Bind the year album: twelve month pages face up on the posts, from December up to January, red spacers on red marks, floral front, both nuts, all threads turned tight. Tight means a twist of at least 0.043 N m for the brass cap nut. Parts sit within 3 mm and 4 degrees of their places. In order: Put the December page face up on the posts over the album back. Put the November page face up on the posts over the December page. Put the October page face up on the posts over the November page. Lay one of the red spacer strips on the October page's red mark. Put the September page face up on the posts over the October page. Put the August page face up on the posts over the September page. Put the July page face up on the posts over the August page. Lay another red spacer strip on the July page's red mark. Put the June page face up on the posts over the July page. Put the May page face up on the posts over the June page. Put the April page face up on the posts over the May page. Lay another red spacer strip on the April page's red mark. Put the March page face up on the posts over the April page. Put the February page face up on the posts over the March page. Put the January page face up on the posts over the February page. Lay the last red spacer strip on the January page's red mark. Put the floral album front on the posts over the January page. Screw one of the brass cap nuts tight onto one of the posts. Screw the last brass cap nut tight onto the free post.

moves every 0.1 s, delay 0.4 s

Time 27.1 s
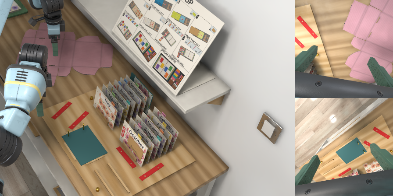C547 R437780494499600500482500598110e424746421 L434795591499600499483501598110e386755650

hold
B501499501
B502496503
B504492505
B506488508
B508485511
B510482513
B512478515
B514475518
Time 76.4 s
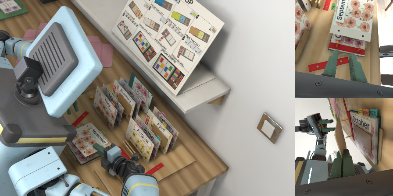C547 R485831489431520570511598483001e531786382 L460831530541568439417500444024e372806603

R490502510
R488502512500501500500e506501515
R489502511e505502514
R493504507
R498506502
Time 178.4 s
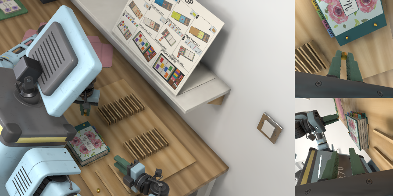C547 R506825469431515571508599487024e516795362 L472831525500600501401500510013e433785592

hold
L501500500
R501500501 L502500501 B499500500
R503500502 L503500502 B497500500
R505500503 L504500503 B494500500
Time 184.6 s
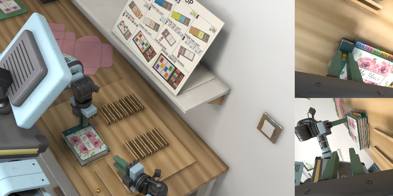C547 R505825469431515571508599487024e506801364 L471839522500600500554500416013e417788576

L500501499500533501500
hold
L500501500500502500500
hold
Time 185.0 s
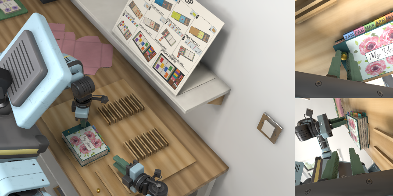C547 R505825469431515571508599487024e506801364 L471839522500600500474500403013e416788576

L500500500
hold
hold
hold
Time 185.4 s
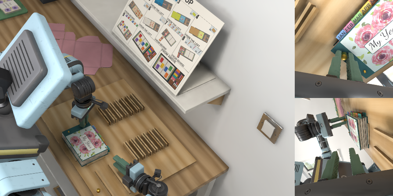C547 R505825469431515571508599487024e506801364 L471839522500600500456500410013e416787576

L500500500500477500510
L500501500500454500508
L500501500500445499500e500500500
L500500500500445499500
L500499500500445500500
L500500500500445500500e500500500
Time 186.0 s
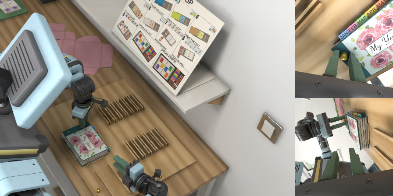C547 R505825469431515571508599487024e506801364 L471840521500600500488500401021e417788576

L500500500500445499500
L500500500500445499500
L500500500499445500500e500500500
L500500500500445500500
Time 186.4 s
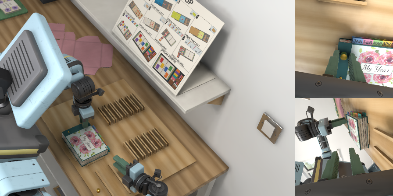C547 R505825469431515571509599487024e506801364 L471840521500600500564500423021e417788576

L500500500500445500500
L500500500500445499500e500501500
L500500500500445499500
L500500500500445500500
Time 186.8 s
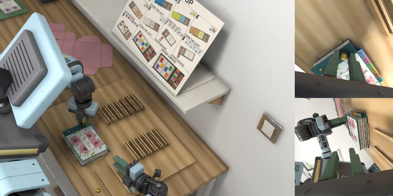C547 R505825469431515571508599487024e506801364 L471839522500600500600500494021e417788576

L500500500499445500500e500500500
L500499500500444499500
L500499500500445499500
L500500500500445500500e500500500
